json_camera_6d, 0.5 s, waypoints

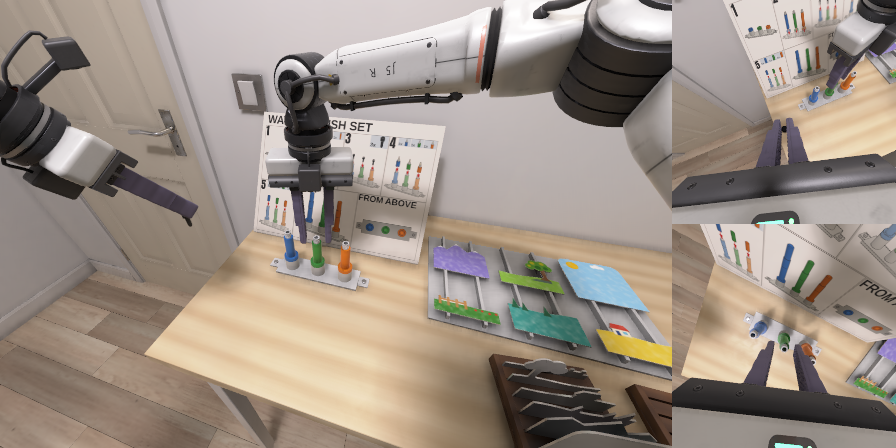R -39 21 475, 0 78 62, 100 -2 2, 36. L -246 -27 396, 29 35 89, 86 32 -41, 10. Base. Head -12 38. Camera 1269, 0 -79 -62
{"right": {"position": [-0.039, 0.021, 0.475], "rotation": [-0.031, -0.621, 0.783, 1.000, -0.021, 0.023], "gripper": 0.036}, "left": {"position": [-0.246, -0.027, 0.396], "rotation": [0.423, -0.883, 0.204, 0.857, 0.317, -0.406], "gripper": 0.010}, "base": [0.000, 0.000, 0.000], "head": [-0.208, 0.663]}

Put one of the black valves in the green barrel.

{"right": {"position": [0.018, -0.056, 0.471], "rotation": [-0.194, -0.810, 0.553, 0.979, -0.123, 0.163], "gripper": 0.033}, "left": {"position": [-0.136, -0.029, 0.418], "rotation": [0.424, -0.883, 0.202, 0.857, 0.318, -0.406], "gripper": 0.000}, "base": [0.000, 0.000, 0.000], "head": [-0.208, 0.663]}
